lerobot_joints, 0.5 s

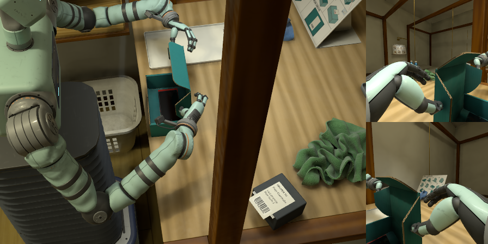R joints 21 20 -12 107 91 -59 20, 471 -39 976, -6 84 -53, 85 32 41, 49, tips 12 9 105, 18 69 105, 3 70 105. L joints 21 40 -4 91 132 -73 -1, 486 205 973, -14 -83 -54, -82 40 -42, 48, tips 13 -9 104, 18 -70 105, 4 -70 105. Torso joints 274. Base. Camera 309 -953 2082, 9 60 -79, 99 -17 -1
{"right_j1.pos": 20.7, "right_j2.pos": 19.6, "right_j3.pos": -12.1, "right_j4.pos": 107.0, "right_j5.pos": 90.6, "right_j6.pos": -59.4, "right_j7.pos": 19.9, "right_grip.pos": 60, "right_thumb_x.pos": 12.3, "right_thumb_y.pos": 8.5, "right_thumb_z.pos": 104.6, "right_index_x.pos": 17.6, "right_index_y.pos": 69.4, "right_index_z.pos": 105.2, "right_middle_x.pos": 3.3, "right_middle_y.pos": 70.0, "right_middle_z.pos": 105.4, "left_j1.pos": 21.1, "left_j2.pos": 40.0, "left_j3.pos": -3.7, "left_j4.pos": 90.8, "left_j5.pos": 132.1, "left_j6.pos": -72.6, "left_j7.pos": -0.7, "left_grip.pos": 60, "left_thumb_x.pos": 12.6, "left_thumb_y.pos": -8.9, "left_thumb_z.pos": 104.3, "left_index_x.pos": 18.2, "left_index_y.pos": -70.1, "left_index_z.pos": 105.4, "left_middle_x.pos": 3.7, "left_middle_y.pos": -69.9, "left_middle_z.pos": 105.2, "t1.pos": 274.1, "forward.pos": 0.0, "left.pos": 0.0, "turn_left.pos": 0.0}

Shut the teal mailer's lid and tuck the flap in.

{"right_j1.pos": 18.2, "right_j2.pos": 16.5, "right_j3.pos": -14.8, "right_j4.pos": 110.1, "right_j5.pos": 84.9, "right_j6.pos": -56.5, "right_j7.pos": 17.8, "right_grip.pos": 60, "right_thumb_x.pos": 12.9, "right_thumb_y.pos": 8.5, "right_thumb_z.pos": 104.6, "right_index_x.pos": 17.6, "right_index_y.pos": 69.6, "right_index_z.pos": 105.2, "right_middle_x.pos": 3.4, "right_middle_y.pos": 69.7, "right_middle_z.pos": 104.9, "left_j1.pos": 17.3, "left_j2.pos": 37.6, "left_j3.pos": -3.7, "left_j4.pos": 97.6, "left_j5.pos": 127.6, "left_j6.pos": -68.6, "left_j7.pos": -2.4, "left_grip.pos": 60, "left_thumb_x.pos": 13.8, "left_thumb_y.pos": -8.7, "left_thumb_z.pos": 104.4, "left_index_x.pos": 18.3, "left_index_y.pos": -70.1, "left_index_z.pos": 105.4, "left_middle_x.pos": 3.7, "left_middle_y.pos": -70.1, "left_middle_z.pos": 105.2, "t1.pos": 274.1, "forward.pos": -0.1, "left.pos": 0.0, "turn_left.pos": 0.0}
